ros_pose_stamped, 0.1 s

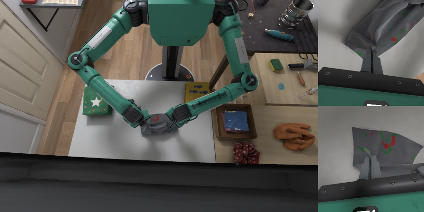R 613 -187 80, -11 18 -98, -53 82 21, 3. L 602 -28 82, -11 -19 -97, -68 -70 22, 2. Base. Camera 865 -86 970, -37 -2 -93, -2 100 -1
right_pose: {position: {x: 0.6127, y: -0.1869, z: 0.0803}, orientation: {x: 0.278, y: -0.955, z: -0.103, w: 0.026}}
right_gripper: {position: 0.0030}
left_pose: {position: {x: 0.6023, y: -0.0279, z: 0.0816}, orientation: {x: 0.923, y: -0.369, z: -0.017, w: 0.111}}
left_gripper: {position: 0.0021}
base: {forward: 0.0000, left: 0.0000, turn_left: 0.000}

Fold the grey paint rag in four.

right_pose: {position: {x: 0.6021, y: -0.1889, z: 0.0693}, orientation: {x: 0.289, y: -0.953, z: -0.093, w: 0.005}}
right_gripper: {position: 0.0000}
left_pose: {position: {x: 0.5880, y: -0.0296, z: 0.0697}, orientation: {x: 0.923, y: -0.374, z: 0.005, w: 0.096}}
left_gripper: {position: 0.0009}
base: {forward: -0.0001, left: 0.0001, turn_left: 0.000}
